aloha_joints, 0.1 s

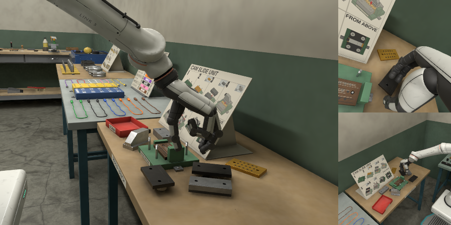R joints -7 5 117 -37 31 36, 627 42 92, -1 0 -100, 97 -24 -1, 47, tips 21 31 177, 34 99 178, 9 99 178, -14 57 94, -30 55 85. Torso joints 457. Base. Camera 316 -655 389, 32 91 -26, 95 -32 4
[-0.122, 0.080, 2.045, -0.643, 0.534, 0.626, 0.35, 0.021, 0.031, 0.177, 0.034, 0.099, 0.178, 0.009, 0.099, 0.178, -0.014, 0.057, 0.094, -0.030, 0.055, 0.085, 0.457, 0.000, 0.000, 0.000]

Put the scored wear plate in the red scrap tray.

[-0.166, 0.066, 2.047, -0.616, 0.539, 0.582, 0.31, 0.021, 0.033, 0.177, 0.034, 0.100, 0.178, 0.009, 0.100, 0.178, -0.014, 0.058, 0.094, -0.029, 0.056, 0.085, 0.457, 0.000, 0.000, 0.000]
